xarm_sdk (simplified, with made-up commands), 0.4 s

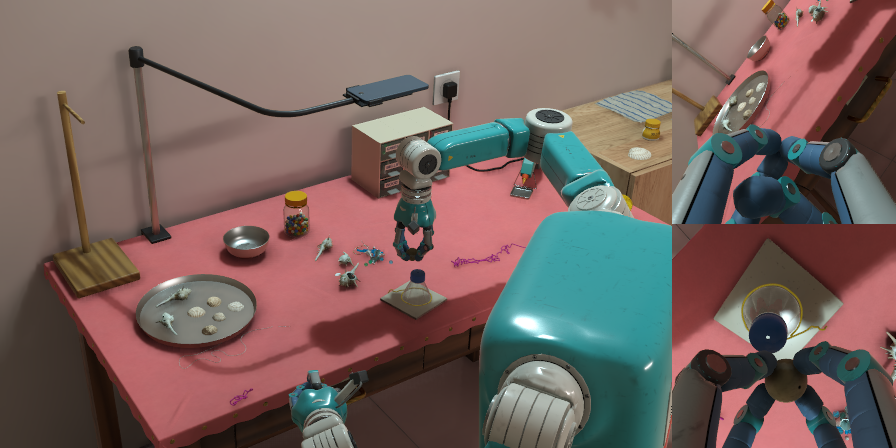R 422 -329 107, 0 2 -100, 89 -45 -1, 21, tips 0 -16 123, 18 0 122, 0 19 123, -17 0 123. L 417 148 120, 54 -81 -24, -83 -56 1, 0, tips 0 6 123, 12 0 124, 0 -6 122, 17 0 79. Camera -106 1186 1106, 36 -78 -50, -91 -42 0
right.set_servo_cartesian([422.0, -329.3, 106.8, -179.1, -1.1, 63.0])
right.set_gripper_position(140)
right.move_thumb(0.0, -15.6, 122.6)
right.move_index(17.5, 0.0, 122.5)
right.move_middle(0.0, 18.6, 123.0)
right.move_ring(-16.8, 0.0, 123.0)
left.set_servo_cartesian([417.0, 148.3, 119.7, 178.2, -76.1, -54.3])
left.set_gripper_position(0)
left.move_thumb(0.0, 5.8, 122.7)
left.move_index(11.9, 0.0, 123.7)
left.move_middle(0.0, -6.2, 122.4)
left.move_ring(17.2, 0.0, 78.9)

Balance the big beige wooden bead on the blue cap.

right.set_servo_cartesian([406.7, -320.9, 92.3, -179.6, -0.5, 62.0])
right.set_gripper_position(39)
right.move_thumb(0.0, -2.7, 115.4)
right.move_index(-0.7, 0.0, 112.3)
right.move_middle(0.0, -0.8, 112.8)
right.move_ring(2.4, 0.0, 112.6)
left.set_servo_cartesian([417.1, 148.3, 119.6, 178.1, -76.1, -54.3])
left.move_thumb(0.0, 6.0, 122.6)
left.move_index(12.1, 0.0, 123.3)
left.move_middle(0.0, -5.7, 121.9)
left.move_ring(17.2, 0.0, 79.5)
